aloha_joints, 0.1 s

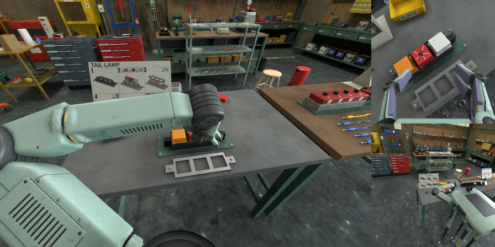R joints -61 108 63 140 87 81 -52, 602 -110 123, 49 -14 -86, -52 -84 -16, 95. Torso joints 617. Base. Head -7 40. Camera 240 -10 496, 76 -9 -64, -11 -99 0
[-1.059, 1.889, 1.099, 2.450, 1.512, 1.418, -0.916, 0.79, 0.617, 0.000, 0.000, 0.000, -0.115, 0.700]

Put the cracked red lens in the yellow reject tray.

[-1.030, 1.904, 1.127, 2.506, 1.697, 1.457, -1.290, 0.79, 0.617, 0.000, 0.000, 0.000, -0.114, 0.700]
